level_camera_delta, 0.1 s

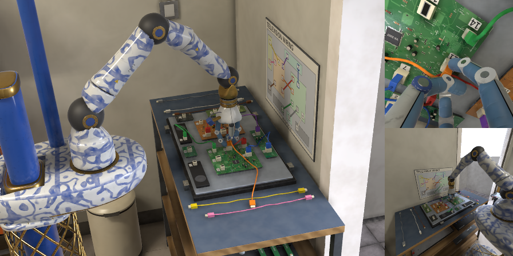R 68 990 1655, -2 100 -3, -19 3 98, 14, tips 0 17 125, 15 -1 148, -13 0 148. Base. Camera 1053, -3 49 87, 100 6 0

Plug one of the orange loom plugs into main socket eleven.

R499508500501506495486t500499498i486501496m513501496 B500500500
